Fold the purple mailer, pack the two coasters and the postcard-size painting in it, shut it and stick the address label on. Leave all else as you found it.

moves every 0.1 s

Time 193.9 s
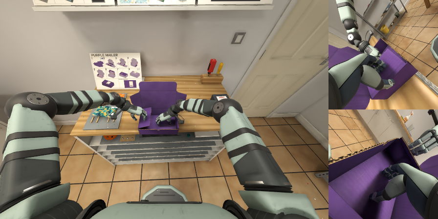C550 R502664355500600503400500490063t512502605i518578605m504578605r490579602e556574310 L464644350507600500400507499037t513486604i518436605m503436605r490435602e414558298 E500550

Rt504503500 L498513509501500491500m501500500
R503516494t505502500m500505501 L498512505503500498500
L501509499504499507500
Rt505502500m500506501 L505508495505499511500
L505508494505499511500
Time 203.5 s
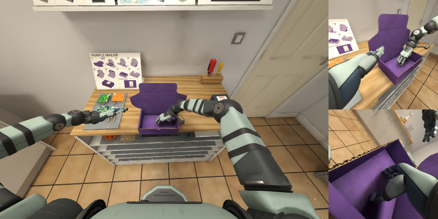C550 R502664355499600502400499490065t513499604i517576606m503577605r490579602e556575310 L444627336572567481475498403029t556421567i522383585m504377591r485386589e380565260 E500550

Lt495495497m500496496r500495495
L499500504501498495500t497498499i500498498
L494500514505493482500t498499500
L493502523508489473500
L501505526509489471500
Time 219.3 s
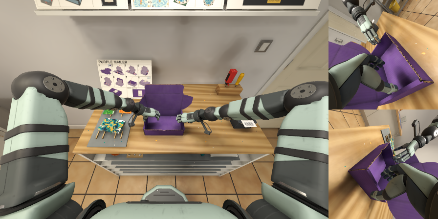C550 R533643345496592538401493508051t512507605i517571606m503571606r489573602e591546294 L485642348500599514402503479066t512500604i518421606m504421605r489421603e432543299 E500550

R515480484488519519500 L539514500493489498500
R517482483488519519500 L527528499494490498500e516529514
R518486483488519519500 L512539500494490498500e509538514
R519488483488519519500 L502544501494490498500
R520490483488519519500 L499535500497494499500
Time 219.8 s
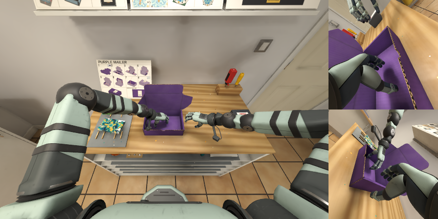C550 R542634337473594521419466547052t512507605i517571606m503571606r489573602e611551278 L497659348501600501408502460066t513500604i518421606m504421605r489421603e440558306 E500550

R521490483488520519500 L499521499
R522490482488520519500 L499511498
R520491483489518517500 L499507498500500500500
R512495489493511511500 L498507498
L498510498
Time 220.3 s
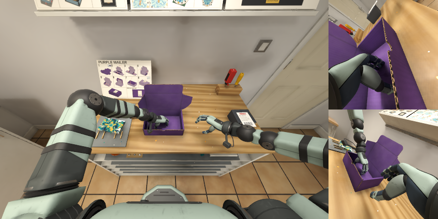C550 R551630329450585516452457576052t512507605i517571606m503571606r489573602e624560260 L497665349501600501409502459067t512502604i518421606m503422605r489421603e440563308 E500550

R499500501499500500500 Lt501498500m500499500
Lt501496501
Lm500497501
R499500500 Lt501495501
Lt501494501m499496501
Rt501500500i500501499
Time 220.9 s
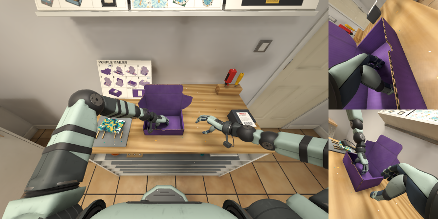C550 R551630329450585515452458577052t512507605i517571606m503571606r489573602e624560260 L498665350501600501409502459068t512503604i518421606m504423605r489421603e441564308 E500550

Rt514506501i501507499m500504500 Lt501493501
Rt537526494i502521496m500513501r500509500 Lm499495501
Rt546547481i504539485m500534497r499522499 Lt502493501
Rt531560466i504535483m501548484r497535490 Lt502492501
Rt500558462i503525482m501541480r497537482 Lm499495501
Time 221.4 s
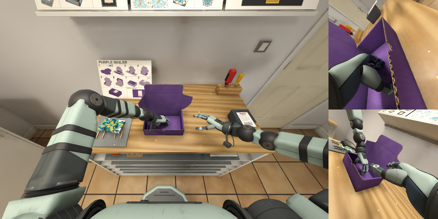C550 R552630329450585515452458577041t563558582i521610591m503614599r487601597e624560260 L498665350501600501409502459068t512502604i518421606m503422605r489421603e441564308 E500550

Rt488538474i501513488r498522487 Lt502492501
Ri501508492m500509491r499510492 Lt502491501m499495501
Rt496506494r499506494 L497510498m499494501
R500500502499500502500t495503498
R502503511494502512500t496502500 Lt502491501
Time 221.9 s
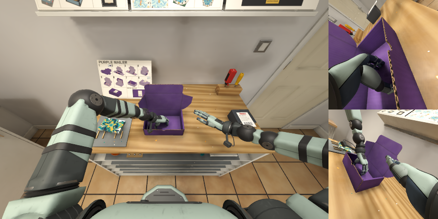C550 R552630330447583514453457577026t548587562i523621581m504629585r485621583e624560261 L498665350501600501409502459067t512501604i518421606m504422605r489421603e441564309 E500550

R505507521489505523500 Lt502491501
R506508526486506528500t499500501 Lt502491501m499495501
R506506527486506529500t500500499
R501502528486506529500t500500499
R494499530486506529500
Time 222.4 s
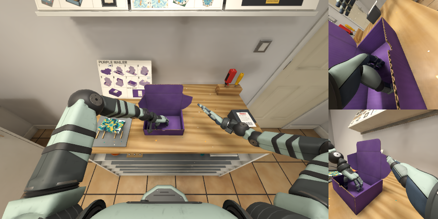C550 R553631344412548504484463592025t546587562i523621581m504629585r485621582e620573273 L498664350501600501409502459067t513501604i518421606m504422605r489421603e441564308 E500550

R485495532486506529500 Lt502490501
R479493533487506528500
R477494533491505520500
R478496532495503510500
R480498532498501504500 Lm498494501
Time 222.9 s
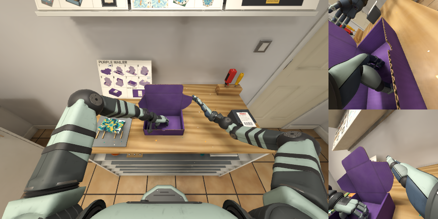C550 R542627362401515505501477597025t547587562i523621581m504629585r485621582e609587286 L498664350501600501409502459067t513501604i518421606m504421605r489421603e441563308 E500550

R481500533499501501500
R480500534 Lt502490501
R483499528
R494500500 Lt502489501
R505501471500501500500t499501500
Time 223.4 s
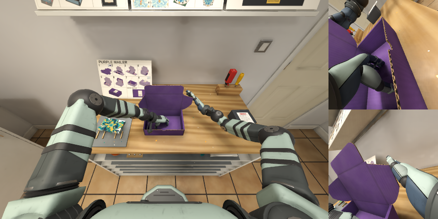C550 R535627370401515505502477597025t546587562i523621581m504629585r485621582e600591293 L498664349502600501409502459067t513501605i518421606m503420605r489421603e442563308 E500550

R511501456
R510500456e527491476 Lm498496501
R503500462500501500500t500500501e521492480 Lm498496500
R495501468t501499500e513496486 Lt501492501m499497500
R487501473500501500500 Li500502500m500501500
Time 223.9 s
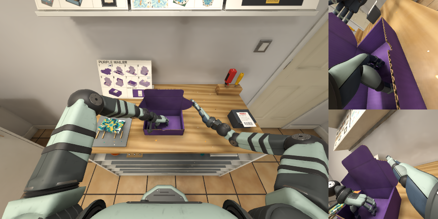C550 R537628350401515508505477597026t548587562i521622579m504629585r485621582e612586283 L498665350501600501409501459067t512501605i518421606m503421605r489421603e441563308 E500550

R481500476500501500500i501499501 Lt501488500i500505500m501503500
R476499478500501500500t498501500 Lt500485500i500506500
R476499481501501499500t499501500i502498502 Lt500485501
R484500488i502497503 Lt500488501i500503500m500502500
R493500495500500500500i502496504m500499501 Lt500491501i500501500
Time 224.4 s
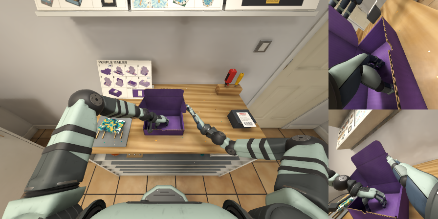C550 R528628340402515511507477597026t547588562i521622579m503629584r485621582e612586282 L498665350501600501409501459066t513502604i518425605m504421605r489421603e441564308 E500550

Ri502497504 Lt500493501m500502501
Ri502497504m501499502 Lt500494501i500499501m500501501
R497499500i502497504m501500501 Lt500495500i500498500
R488500499i502496504m501499502
R478500499500500500500i502496504m501499501 Lt500496500
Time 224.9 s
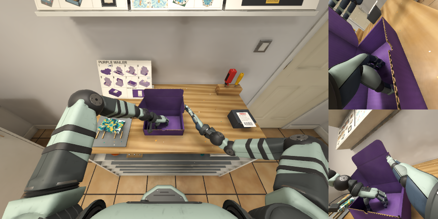C550 R525628340402514511508478597025t547587562i523621581m504630585r485621582e611586282 L498665350502600501409502459067t513502604i518424605m503422605r489421603e441564308 E500550

R475500502500501500500i502496504m501500500 Lt500496501i500497500
R479500505i501497503
R497500501m500498503 Lm500499500
R518500497500498499500i499501500 Lt500496501
R531500505500497499500
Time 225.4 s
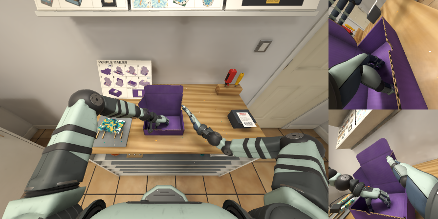C550 R525627340402515511507477597024t547587562i524619583m504630585r485621582e610587284 L498665350501600501409501459068t513502604i518422606m504422605r489421603e442564308 E500550

R535500512499497498500i498502497m500499501 L497508496t500494501i500501500m500500501
R526499499493499491500i499501498m500501499 L497502497t500492501i500503500m500501501
R516498479487500482500 L496493497t500490501i500504501
R511496468484501478500 L497485497i500503500
R512497467483501477500m500501498e520470459 L499477497t500503500i500497500m500499500
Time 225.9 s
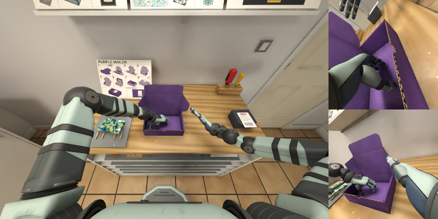C550 R537628332409541505504496600025t547587562i522620581m504630585r485621582e621572269 L497661348501600500409501459057t513494605i517425606m503423605r489421603e440560306 E500550

R515500471483500477500e514478465 L499472495t500506499
R517504477484500477500e507480478 L498469494
R519507483483501476500m500501498e499478494 L496468494
R518507487484501477500m500501498 L492469493500499500500
R512503493490500486500m500501499 L486472490500494499500
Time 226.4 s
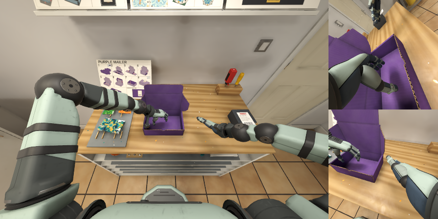C550 R546631323430571491509521597024t547587562i522620581m504628588r485621582e624561259 L496645346501600501409502458066t512500604i517421606m503422605r489421603e436546302 E500550

R504500497496500494500m500502497 L480477487501487499500
L477484484501479499500
L474488483501474499500
L472491483501472499500e482486486
Rm500502497 L472494484501472499500
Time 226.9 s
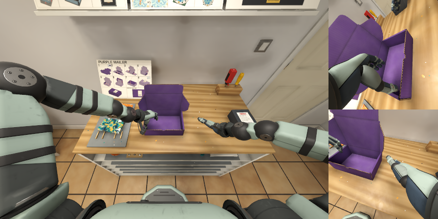C550 R548631322434574488510524597024t547587562i522620581m504627588r485621582e623559260 L482636337503600504437505423066t512500604i517421606m503422605r489421603e426535293 E500550

R499500500 L471495483502472499500
L471495483502472499500
L471494483501472499500
Rm500502497 L473494484501474499500
L484496490501484500500
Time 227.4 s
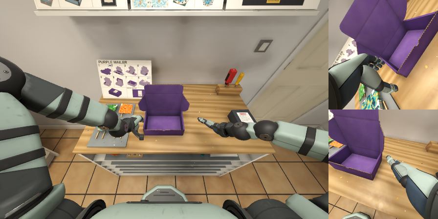C550 R548631322434574488510524597023t547587562i522620581m504627589r485621582e623559260 L468634330502600508478509403066t512500604i517421606m503422605r489421603e427528288 E500550

L494499497
L499500500500499500500
hold
hold
hold
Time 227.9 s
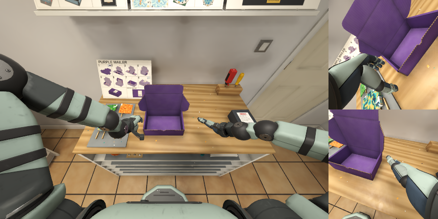C550 R548631322434574488510524597023t547587562i522620581m504626589r485621582e623559260 L467633329501600509483509402066t512500604i517421606m503422605r489421603e429527288 E500550

hold
L499499498
R499499498 L499499497
L499500497
hold
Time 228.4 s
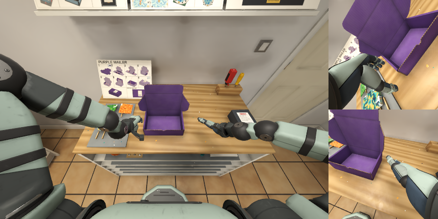C550 R548631322434574488510524597023t547587562i522620581m504626589r485621582e624559260 L467633329501600509483509402066t512500604i517421606m503422605r489421603e429526287 E500550

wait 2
Lt500502500i500498499m500499500
Lt500510499i500489496m500493498r500497499
Lt500520494i500479491m500482494r500488497
Lt499525489i500474487m500478492r500479493
Lt500521486i500479488m500479490r500476490
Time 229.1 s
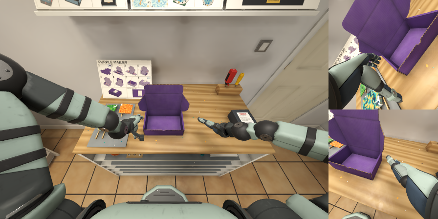C550 R548631322434574488510524597023t547587562i522620581m504626589r485621582e623559260 L467633329501600509483509402081t512522598i518398595m503402599r489406598e429526288 E500550

Lt499512490i500488492m500486492r500479488
Lt501505494m500490493
Lt501502497
Lt501501500i500501501m500499500r501500500
L485501504500499501500t500497503i500505504m500505504r500505504
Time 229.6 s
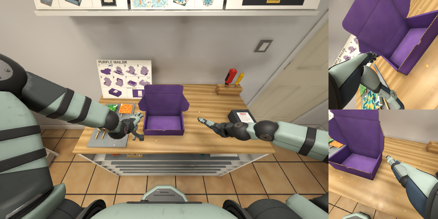C550 R548631322434574488510524597023t547587562i522620581m504626589r485621582e623559260 L466634329501600509483509402081t513531590i518391591m503390592r490390589e428526288 E500550

L463503513499497502500t500493506i500508506m500509507r500509507
L449505520499496503500t500490508m500506505
L447508525499496503500t500492506i500505504m500505504
L455510533499496503500i500505503m500504503r500504503
L466512542500496504500t500499501i500502501m500502501
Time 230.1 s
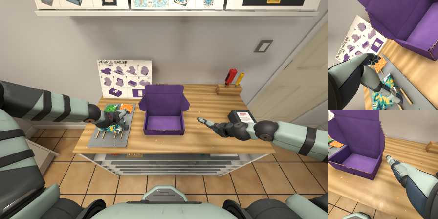C550 R548631322434574488510524597023t547587562i522620581m504626589r485621582e624559260 L442638344495600506490506401081t513520598i517400598m503400599r489400596e414532285 E500550

L476514549500496504500t500492503i500509504m500506502
R501500500 L483515552499496504500t500503497i500501501m500501500e513526525
L485516553500496504500t500501500m500500501
L484516553500496504500t500493503i500502501m500502501
L484515553500496504500t500501500i500499500m500499500
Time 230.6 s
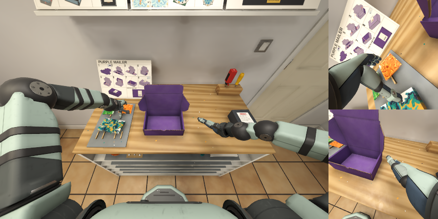C550 R548631322434574488510524597023t547587562i522620581m504626589r485621582e624559260 L431647372487599504497503400081t513516600i517404600m503403601r490401597e421546297 E500550

L485515553500496503500t500501499
L490511538500497502500
L496504516
L499499502
L499498498
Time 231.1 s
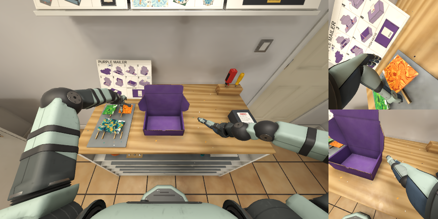C550 R548631322434574488510524597023t547587562i522620581m504626589r485621582e624559260 L428651385485599503500503400081t513519598i517402599m503401600r490401597e428559303 E500550

hold
L501508501
L505522505499501500500
L506525505499501499500
L503517502499501499500
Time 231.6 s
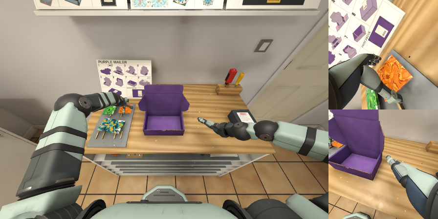C550 R548631322434574488510524597023t547587562i522620581m504626589r485621582e623559260 L430659387486599502499502400081t513519598i517402599m503401600r490401597e430566305 E500550

L500510499
L499509497
L499506498
hold
hold
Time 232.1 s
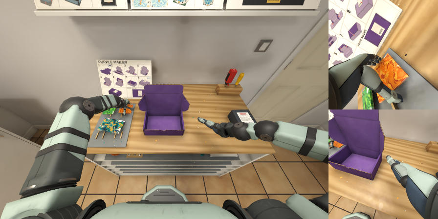C550 R548631322434574488510524597023t547587562i522620581m504626589r485621582e624559260 L430662387486599501499501400081t513519598i517402599m503401600r490401597e431570306 E500550

Li500502501m500501500r500501500
Lt500497502i500505503m500504502r500504502
Lt500495503i500506504m500505503r500505503
Lt500496502i500506503
Lt500497502i500507504m500505503r500504503
Lt500498501i500507503m500505503r500505502
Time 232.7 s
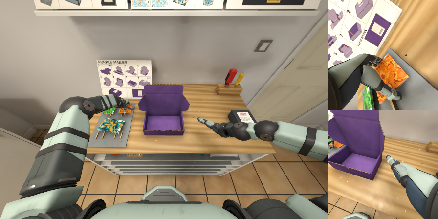C550 R548631322434574488510524597023t547587562i522620581m504626589r485621582e624559260 L430662387486599502499501400081t513515601i517409603m503406603r490406600e431570306 E500550

Lt500497501i500501500m500505502r500505502
Lt500494502m500505501r500505501
Lt500499500m500505500r500504500
Lt500501500i500499500m500505500r500505500
Lt500496501i500501500m500501500r500501500
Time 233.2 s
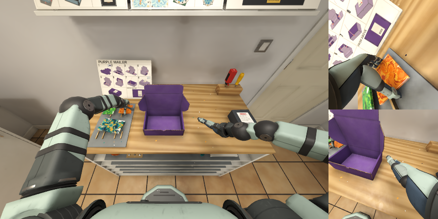C550 R548631322434574488510524597023t547587562i522620581m504626589r485621582e624559260 L430662387486599501499501400081t513513602i518410603m503412605r490413602e431570306 E500550

Lt500487504i500505502m500501501r500502501
Lt500480504i500509502m500503501r500502501
Lt499482503i500508502m500505501
L499500499t499483503i500509502m500507500
hold
Li500509503m500507501
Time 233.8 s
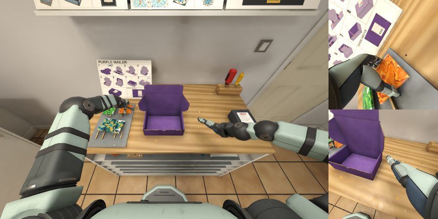C550 R548631322434574488510524597023t547587562i522620581m504626589r485621582e624559260 L430662387486599502499501400081t513511603i517411604m503412605r489412602e431570306 E500550

Lt498484503
hold
hold
L499498499
L499496498
L499493499
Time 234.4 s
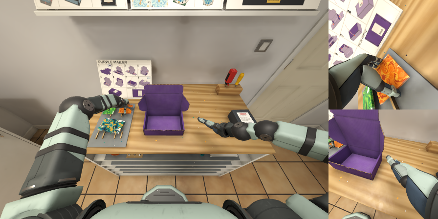C550 R548631322434574488510524597023t547587562i522620581m504626589r485621582e624559260 L430662387486599501499501400081t513511603i518411604m503412605r489412602e431569306 E500550

L500491499
L500482498
L500467498
L500457499
L500455499
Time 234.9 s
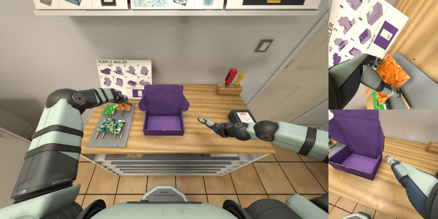C550 R548631322434574488510524597023t547587562i522620581m504626589r485621582e624559260 L430649387485599502499502400081t513511603i518411604m503412605r489412602e430559304 E500550

L500468498
L500485498
hold
hold
hold
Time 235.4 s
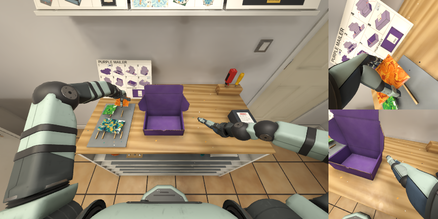C550 R548631322434574488510524597023t547587562i522620581m504626589r485621582e624559260 L430641387485599501499501400081t513511603i518411604m503412606r489412602e429553302 E500550

hold
hold
L500498499
hold
hold
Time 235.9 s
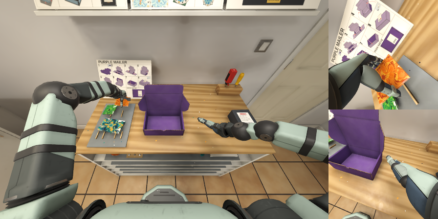C550 R548631322434574488510524597023t547587562i522620581m504626589r485621582e624559260 L430641387485599502499501400081t513511603i518411604m503412605r489412602e429553302 E500550

L499498495
L499497476500500499500
L498496455500499498500e475475482
L498496443500499497500e470473477
L499495442500500497500
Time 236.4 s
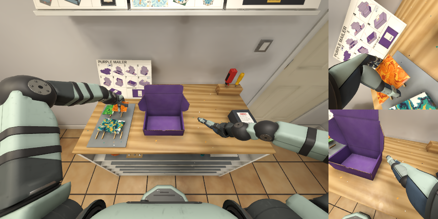C550 R548631322434574488510524597023t547587562i522620581m504626589r485621582e624559259 L430640371488599502500502400081t513511603i518411604m503412606r489412602e420543295 E500550

L499496444500500497500
L499497445500500497500t498484503i499508502m501507500r501505501
L500497445499500497500
L504497447499500497500
L519497458500500497500
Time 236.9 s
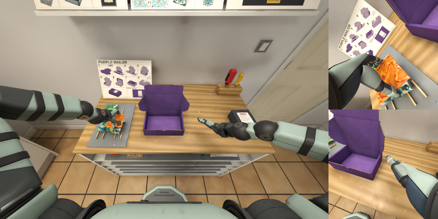C550 R548631322434574488510524597023t547587562i522620581m504626589r485621582e624559260 L430638344492600502500502400081t512511603i517412604m503413605r490413602e408533281 E500550

L536498471500500497500
L548498486499500498500
L554499497499499498500
L556499501499499498500
L555499500500500498500e547500518
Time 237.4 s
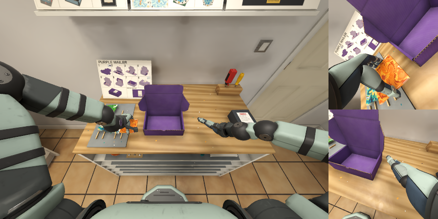C550 R548631322434574488510524597023t547587562i522620581m504626589r485621582e623559260 L455638335498600502501502400081t512511603i517412604m504413605r490413602e426529289 E500550

L553499499500500498500
L552499499
L554498500
L553500504
L546504515
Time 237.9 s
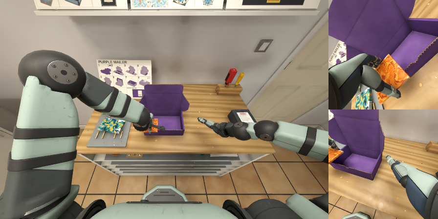C550 R548631322434574488510524597023t547587562i522620581m504626589r485621582e623559260 L485637336499600501500501400081t512511603i517412604m504413605r490413602e453531295 E500550

L538510527
L525519535
L512529535
L504541523
L500547509
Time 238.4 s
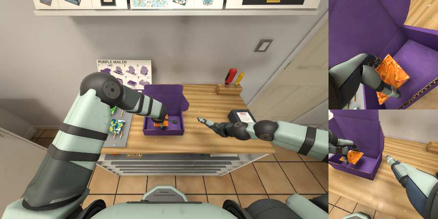C550 R547631322434574488510524597023t547587562i522620581m504626589r485621582e623559260 L498648351500600501501501400081t512511603i517412604m504413605r490413602e464547301 E500550

L498535500t500484503i500507502m500506501r500504501
L498519498
L498511499
L498509499
L498505499
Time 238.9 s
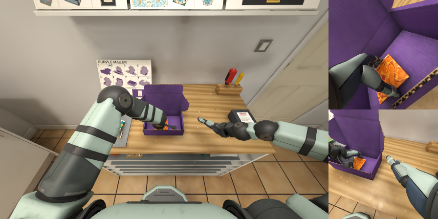C550 R547631322434574488510524597023t547587562i522620581m504626589r485621582e623559260 L498663352500600501500501400081t513511603i517411604m503412605r490412602e467557304 E500550

hold
hold
L499499499
hold
hold
Lt499486503m501507501r500505501
L498500500
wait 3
Lt499492502i500503501m500503500r500502501
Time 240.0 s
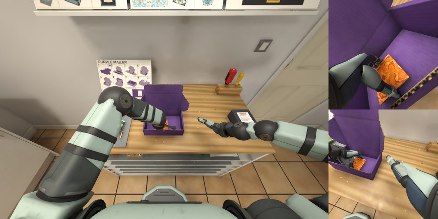C550 R547631322434574488510524597023t547587562i522620581m504626589r485621582e623559260 L498664352500600502500502400081t513512603i517412604m504413606r489413602e466558305 E500550

Lt500499500i500499500m500499500r500499500
Lt500501500
Li500500499m500499500r500499500
Lt500501500i500500499m500499500r500499500
Li500498499m500498500r500498500
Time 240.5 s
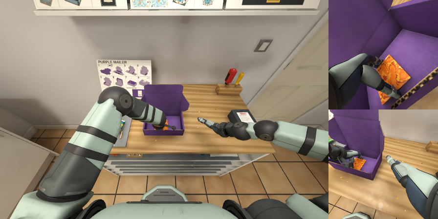C550 R547631322434574488510524597023t547587562i522620581m504626589r485621582e623559260 L498664352500600502500502400081t513514602i517412605m504412605r489411602e466558305 E500550

Lt500504498i500492495m500494497r500495498
Lt500508496i500490493m500489494r500492496
Lt500506496i500488492r500493496
Lt500503498i500493495m499496498
Lt500498500i500497498
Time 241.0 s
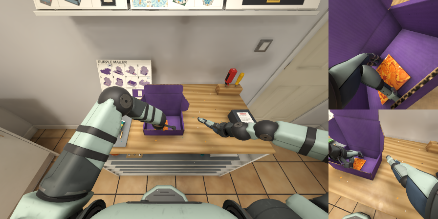C550 R547631322434574488510524597023t547587562i522620581m504626589r485621582e623559260 L498664352500600501500501400081t513521599i517401598m504402600r489403598e466558304 E500550

Li500501501
Li500503502
hold
hold
hold
L499480499
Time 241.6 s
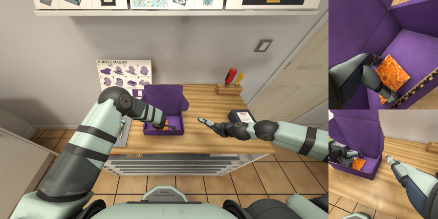C550 R547631322434574488510524597023t547587562i522620581m504626589r485621582e623559260 L498664352500600501500501400081t513518599i517403599m503402601r489403598e466558304 E500550

L499461499
L499455498
L499457494t500501499i500499499m500499499r500498499
L493464477500500499500e486469489
L484473460
